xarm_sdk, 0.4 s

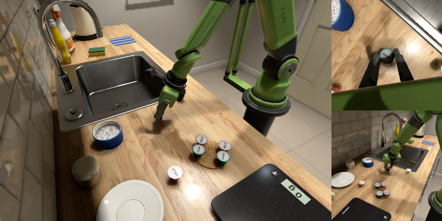R 403 -109 34, 32 -23 -92, -59 -81 0, 36. Camera 591 347 457, -33 -69 -64, -89 45 -2
arm.set_servo_cartesian([403.2, -108.7, 34.3, -180.0, -23.1, -36.3])
arm.set_gripper_position(293)

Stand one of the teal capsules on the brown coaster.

arm.set_servo_cartesian([377.8, -63.5, 76.1, -180.4, -22.9, -39.2])
arm.set_gripper_position(254)
